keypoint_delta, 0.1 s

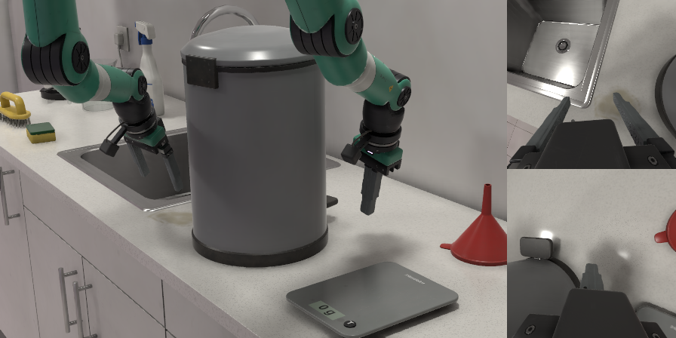R 187 534 1423, -8 95 30, 66 28 -69, 0. L -204 526 1608, 16 88 45, 79 16 -59, 80. Base. Camera 1510, -1 31 95, 100 3 0

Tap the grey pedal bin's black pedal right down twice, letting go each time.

R501500500496498504502501497 L501500500499500501499500501 B524470569
